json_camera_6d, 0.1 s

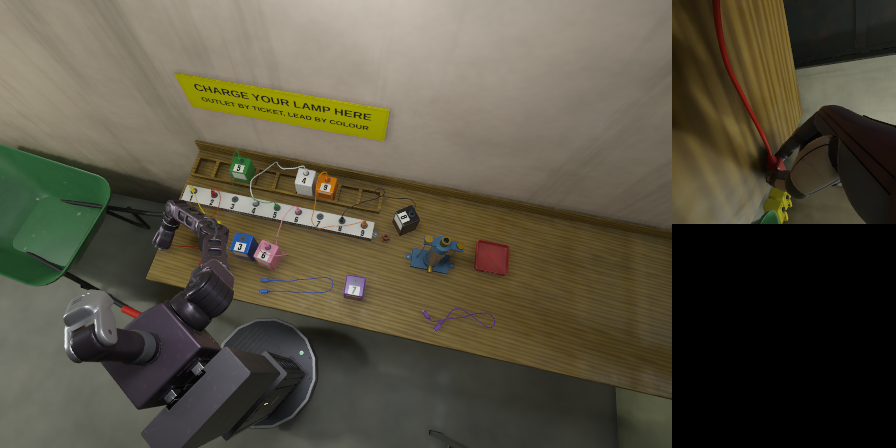R -674 81 1458, -56 25 79, -11 92 -37, 3, tips 12 27 104, 14 48 105, 5 37 58, -8 34 52, -17 33 47. Base. Camera 1387, -1 -37 -93
{"arm": {"position": [-0.674, 0.081, 1.458], "rotation": [0.821, 0.299, 0.487, -0.115, 0.921, -0.372], "gripper": 0.003, "thumb": [0.012, 0.027, 0.104], "index": [0.014, 0.048, 0.105], "middle": [0.005, 0.037, 0.058], "ring": [-0.008, 0.034, 0.052], "little": [-0.017, 0.033, 0.047]}, "base": [0.000, 0.000, 0.000]}

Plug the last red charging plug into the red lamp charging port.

{"arm": {"position": [-0.674, 0.081, 1.459], "rotation": [0.822, 0.298, 0.486, -0.114, 0.921, -0.372], "gripper": 0.000, "thumb": [0.013, 0.037, 0.102], "index": [0.015, 0.038, 0.102], "middle": [0.005, 0.037, 0.055], "ring": [-0.008, 0.034, 0.050], "little": [-0.017, 0.033, 0.045]}, "base": [0.000, 0.000, 0.000]}
